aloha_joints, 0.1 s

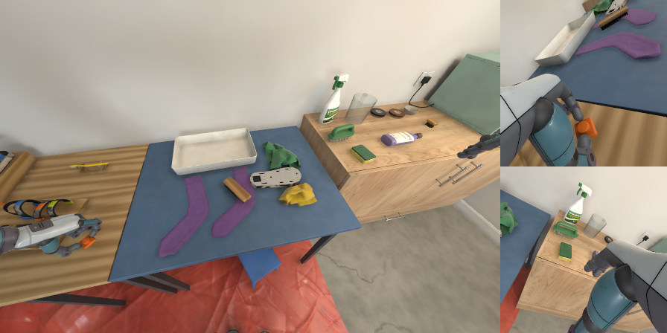R joints 24 143 -43 122 17 9 109, 490 -591 331, 0 0 -100, 100 0 0, 119, tips 21 -14 152, 30 130 154, 6 130 155. L joints 85 111 -104 116 128 -19 -64, 361 582 49, 2 -2 -100, -86 51 -3, 16, tips 24 -32 134, 26 -82 136, 8 -54 82. Torso joints 477. Base. Head 3 49. Camera 195 4 656, 66 3 -75, 5 -100 0
[1.484, 1.938, -1.813, 2.029, 2.229, -0.339, -1.119, 0.13, 0.024, -0.032, 0.134, 0.026, -0.082, 0.136, 0.008, -0.054, 0.082, 0.426, 2.497, -0.751, 2.126, 0.296, 0.156, 1.901, 1.00, 0.021, -0.014, 0.152, 0.030, 0.130, 0.154, 0.006, 0.130, 0.155, 0.477, 0.000, 0.000, 0.000, 0.049, 0.848]

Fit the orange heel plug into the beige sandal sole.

[1.397, 1.929, -1.667, 2.090, 2.131, -0.367, -0.988, 0.01, 0.024, -0.038, 0.131, 0.027, -0.073, 0.132, 0.008, -0.055, 0.080, 0.425, 2.497, -0.750, 2.125, 0.297, 0.156, 1.901, 1.00, 0.021, -0.014, 0.152, 0.030, 0.130, 0.154, 0.006, 0.130, 0.155, 0.477, 0.000, 0.000, 0.000, 0.048, 0.848]
